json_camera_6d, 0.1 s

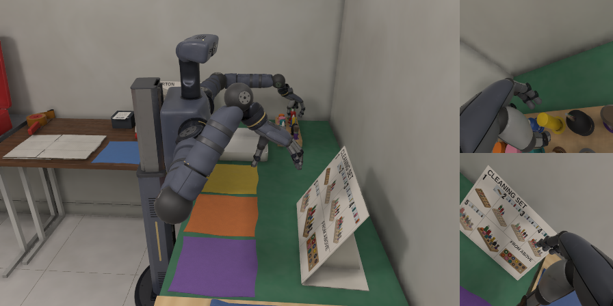R 127 27 1030, 0 89 45, 100 -3 4, 96, tips 15 -12 123, 21 106 124, 4 106 125, -13 107 122, -28 104 102. L 352 -205 2008, 1 89 45, -94 16 -31, 47, tips 14 -16 125, 24 -77 125, 6 -77 125, -10 -40 66, -21 -39 59. Base. Camera 842, -1 -89 -45
{"right": {"position": [0.127, 0.027, 1.030], "rotation": [-0.047, -0.448, 0.893, 0.999, -0.026, 0.040], "gripper": 0.096, "thumb": [0.015, -0.012, 0.123], "index": [0.021, 0.106, 0.124], "middle": [0.004, 0.106, 0.125], "ring": [-0.013, 0.107, 0.122], "little": [-0.028, 0.104, 0.102]}, "left": {"position": [0.352, -0.205, 2.008], "rotation": [0.349, 0.417, -0.839, -0.937, 0.163, -0.308], "gripper": 0.047, "thumb": [0.014, -0.016, 0.125], "index": [0.024, -0.077, 0.125], "middle": [0.006, -0.077, 0.125], "ring": [-0.010, -0.040, 0.066], "little": [-0.021, -0.039, 0.059]}, "base": [0.000, 0.000, 0.000]}

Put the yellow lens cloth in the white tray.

{"right": {"position": [0.127, 0.027, 1.030], "rotation": [-0.047, -0.448, 0.893, 0.999, -0.026, 0.040], "gripper": 0.096, "thumb": [0.015, -0.012, 0.123], "index": [0.021, 0.106, 0.124], "middle": [0.004, 0.106, 0.125], "ring": [-0.013, 0.107, 0.122], "little": [-0.028, 0.104, 0.102]}, "left": {"position": [0.348, -0.233, 1.995], "rotation": [0.348, 0.418, -0.839, -0.937, 0.163, -0.308], "gripper": 0.047, "thumb": [0.015, -0.015, 0.125], "index": [0.024, -0.078, 0.125], "middle": [0.007, -0.078, 0.125], "ring": [-0.010, -0.040, 0.066], "little": [-0.022, -0.039, 0.059]}, "base": [0.000, 0.000, 0.000]}
